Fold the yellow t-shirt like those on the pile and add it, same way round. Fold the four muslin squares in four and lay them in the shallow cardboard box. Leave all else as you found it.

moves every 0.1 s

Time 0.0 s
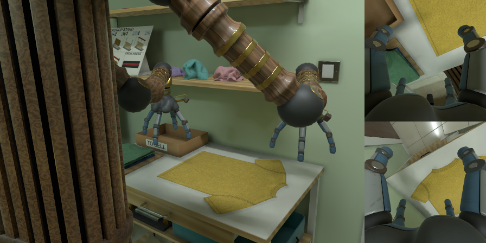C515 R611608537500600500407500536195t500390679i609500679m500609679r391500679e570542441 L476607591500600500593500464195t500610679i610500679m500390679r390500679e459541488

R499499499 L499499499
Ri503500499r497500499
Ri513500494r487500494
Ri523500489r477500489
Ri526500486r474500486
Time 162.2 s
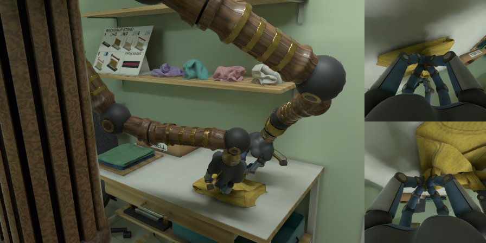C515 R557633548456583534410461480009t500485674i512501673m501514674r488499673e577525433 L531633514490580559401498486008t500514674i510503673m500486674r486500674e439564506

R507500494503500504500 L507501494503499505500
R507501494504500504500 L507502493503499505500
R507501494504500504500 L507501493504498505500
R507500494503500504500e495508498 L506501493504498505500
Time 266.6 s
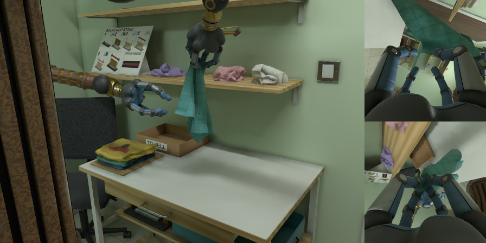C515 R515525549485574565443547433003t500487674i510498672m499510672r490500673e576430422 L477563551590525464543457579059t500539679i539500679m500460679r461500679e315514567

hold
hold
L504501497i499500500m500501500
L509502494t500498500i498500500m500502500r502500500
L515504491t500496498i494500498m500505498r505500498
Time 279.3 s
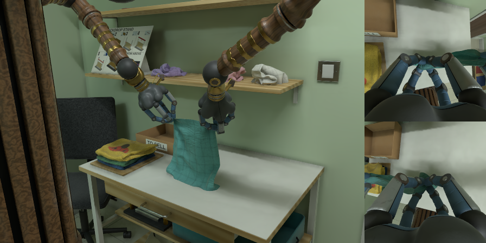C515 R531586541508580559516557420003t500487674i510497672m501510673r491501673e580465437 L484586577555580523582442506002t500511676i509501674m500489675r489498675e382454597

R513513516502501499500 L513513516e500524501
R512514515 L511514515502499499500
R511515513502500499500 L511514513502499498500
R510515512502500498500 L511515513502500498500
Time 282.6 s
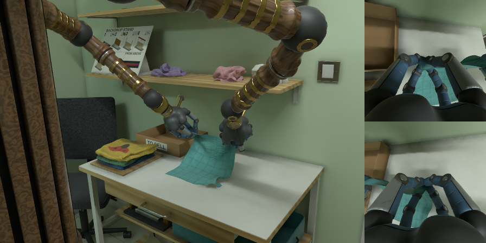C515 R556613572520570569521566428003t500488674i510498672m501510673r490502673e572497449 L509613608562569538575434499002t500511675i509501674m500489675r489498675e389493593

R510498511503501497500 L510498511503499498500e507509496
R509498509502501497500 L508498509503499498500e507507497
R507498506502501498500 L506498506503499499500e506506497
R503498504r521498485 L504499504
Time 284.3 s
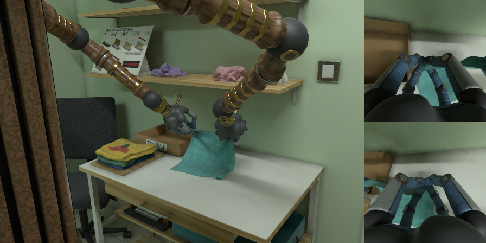C515 R553613587527565571524567430003t500488674i510497672m502510673r491502673e565503459 L506613623562564545573432495002t500511675i509501674m500489675r489498675e385496593

R493499507 L493499507
R495499504 L496499504
L498498502
R500499500
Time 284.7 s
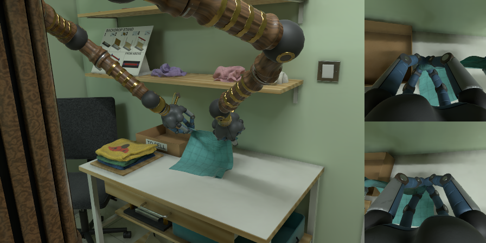C515 R552612589528564572524567430003t500488674i510497672m502510673r491502673e564504461 L504612625562564545574433494002t500511675i509501674m500489675r489498675e384496593

R500499499 L500499499
hold
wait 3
R501498498 L500498498
hold
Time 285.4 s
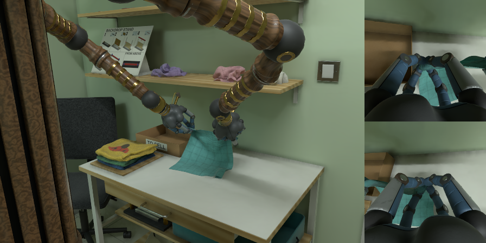C515 R552612588528564572524567430003t500488674i510497672m502510673r491502673e564504461 L505612625562564545574433494002t500511675i509501674m500489675r489498675e384496593

R500499499
hold
hold
hold
R497498492499500501500 L497498493499499501500
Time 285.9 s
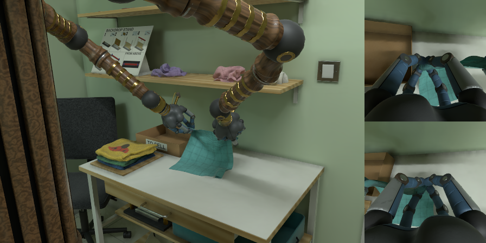C515 R552612588528564572524567430003t500488674i510497672m502510673r491502673e564504461 L504612624562564545574433495002t500511675i509501674m500489675r489498675e384496593

R493496484498500503500 L494496485497499501500
R490493477497501504500 L491493477495499502500
R488491472495501505500 L488490472494499503500
R487489470495501506500 L487489470493499503500
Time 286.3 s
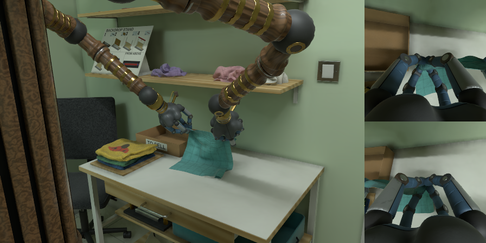C515 R548609578524570567519565426002t500488674i510497672m502510673r491502673e568498457 L500609614559570541576435501002t500511675i509501674m500489675r489498675e383490595

R487489471495500507500 L487489471493500503500
R487488472495500507500m498479485 L488489472493500504500
R487487473495501507500 L488487473493499504500
R488486473495501507500 L488486473493499504500
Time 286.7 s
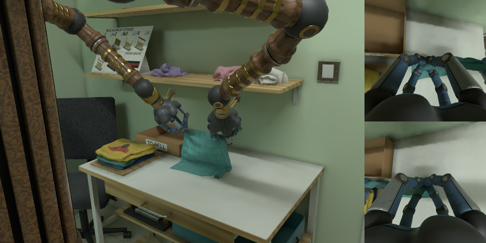C515 R542605565517577562512561422002t500487674i510497672m502510673r490502673e573489451 L495605601555576534579439509002t500511675i509501674m500490675r489498675e383480596

R488485474494501507500 L488485474492499504500
R488483475493501507500 L488484474491498505500
R488482476492502508500 L489482475490498506500
R489480476491502508500 L490480476490499506500
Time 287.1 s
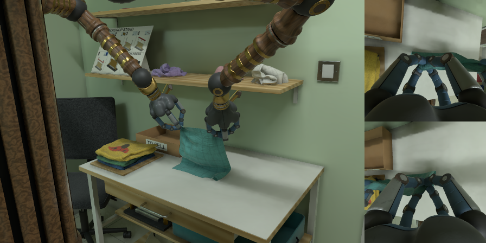C515 R537597554510584553503553415002t500487674i510496672m502509673r490501673e576476448 L490597590549584524582446519002t500511676i509501674m500490675r489498675e385467597

R489478477491501508500e501458504 L490478477490499506500e503473499
R489476478492502508500e499458504 L489477477490498507500e503472498
R488476478492502508500e496455507 L488477477490498507500e507468497
R487476478491501509500e494454509 L488476478490498506500e503473496
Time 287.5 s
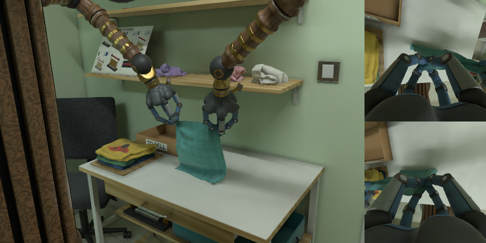C515 R532588543501591542496542410003t500487674i510496672m502509673r490501673e576458448 L485588579540591512586458528002t500511676i509502674m500490675r489498675e385454597

R487477479491502509500e495463503 L487477479490498506500e495479498
R485478481491502508500e499479495 L486478480491499506500e496481497
R483479481491502508500e501489490 L485480479491498506500e494484498
R483479479492502508500e500486493 L484480479490498507500e490488498
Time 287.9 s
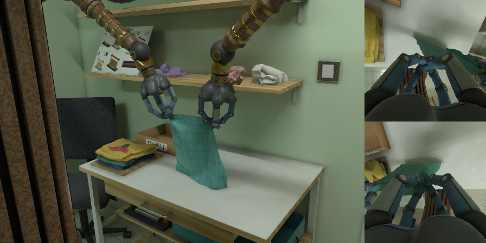C515 R526579534491595530488529405002t500487674i510496672m502509672r491501673e576447445 L479579570532595501588470536002t500512676i509502674m500490674r489499675e381446596

R483480480492502507500e497481498 L484480479490498507500e487496500
R484482482492502507500e497484499 L485482481492498506500e490496500
R486485485493502506500m498480486e500496495 L487486484493499505500
R490488488495501505500e504506489 L491489488494499504500
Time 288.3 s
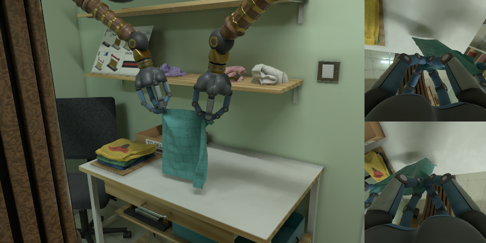C515 R519571526484596521483518403002t500487675i510496672m502509672r491501673e576441441 L473572562525596490589481541002t500512676i509502674m500490674r489499675e376442595

R493492491496500503500i479504486e504510492 L494492491496499503500
R497496495498500502500 L497495495
Rt500515490 L498499498499500501500
hold
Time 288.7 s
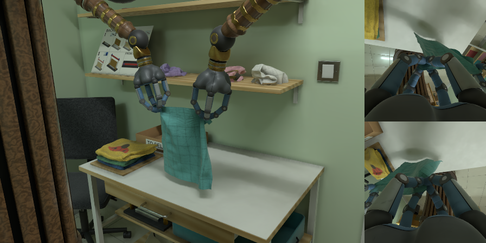C515 R519570524481597518483515403003t500486675i510495673m502509672r491501673e577443438 L471570560522597488589485543002t500512676i509502674m500490674r489499675e375441595

R498499500
L499499499
hold
hold
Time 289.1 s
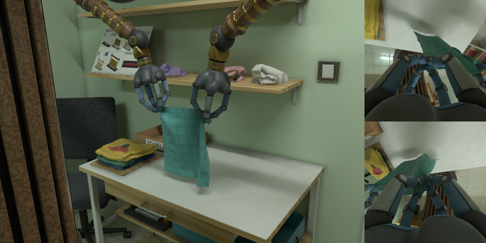C515 R518570524481597518483515403003t500486675i510495673m502509672r491501673e577443438 L471570560522597487589485543002t500512676i509502674m500490674r489499675e375441595

R499500499
hold
hold
hold
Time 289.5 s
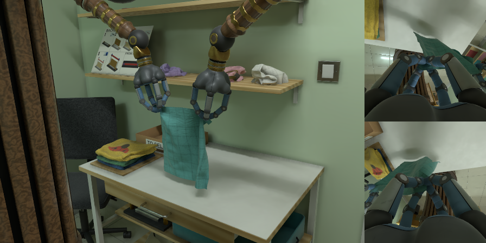C515 R518570524481597518483515403003t500486675i510495673m502509672r491501673e577443439 L471570560522597487589485543002t500512676i509502674m500490674r489499675e375441595

hold
hold
hold
hold
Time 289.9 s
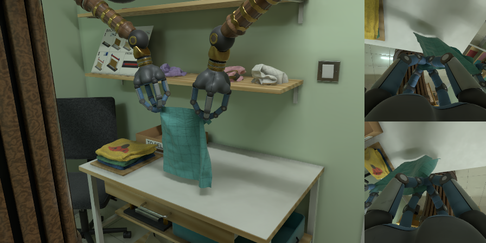C515 R518570524481597518483515403003t500486675i510495673m502509672r491501673e577443439 L471570560522597487589485543002t500512676i509502674m500490674r489499675e375441595

hold
hold
hold
hold
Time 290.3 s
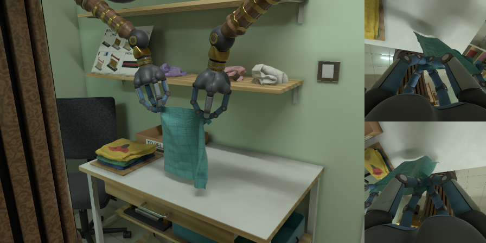C515 R518570524481597518483515403003t500486675i510495673m502509672r491501673e577443439 L471570560522597487589485543002t500512676i509502674m500490674r489499675e375441595

hold
hold
hold
hold
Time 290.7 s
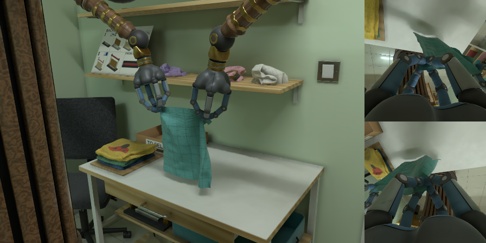C515 R518570524481597518483515403003t500486675i510495673m502509672r491501673e577443439 L471570560522597487589485543002t500512676i509502674m500490674r489499675e375441595

hold
hold
hold
hold
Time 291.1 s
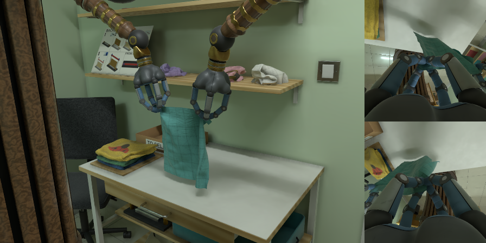C515 R518570524481597518483515403003t500486675i510495673m502509672r491501673e577443439 L471570560522597487589485543002t500512676i509502674m500490674r489499675e375441595

hold
hold
hold
hold
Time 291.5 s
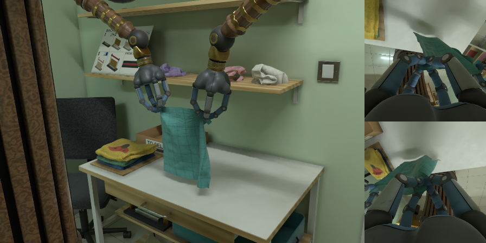C515 R518570524481597518483515403003t500486675i510495673m502509672r491501673e577443439 L471570560522597487589485543002t500512676i509502674m500490674r489499675e375441595

hold
hold
hold
hold
